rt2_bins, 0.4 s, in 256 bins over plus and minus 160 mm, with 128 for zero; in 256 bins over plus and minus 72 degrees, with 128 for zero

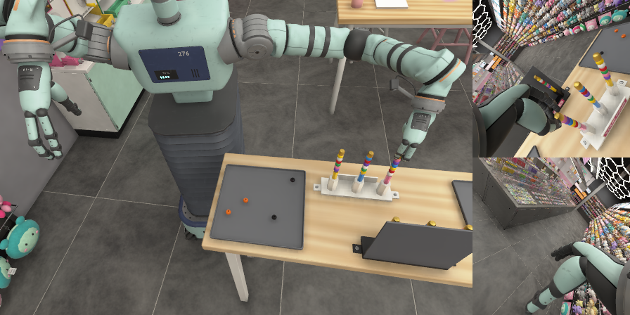R 526 -84 1251, 0 0 -100, 100 0 0, 81, tips 13 -10 103, 18 89 104, 3 90 105. L 394 591 990, -1 0 -100, -93 36 1, 7, tips 9 -28 104, 21 -50 106, 5 -46 103. Base. Camera 866 249 1592, -62 -9 -78, -3 100 -9

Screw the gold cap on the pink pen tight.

0 128 128 128 128 128 128 0 128 128 128 128 128 128 128 128 128 128 127 128 128 128 185 193 129 130 129 128 123 128 128 121 129 128 128 128
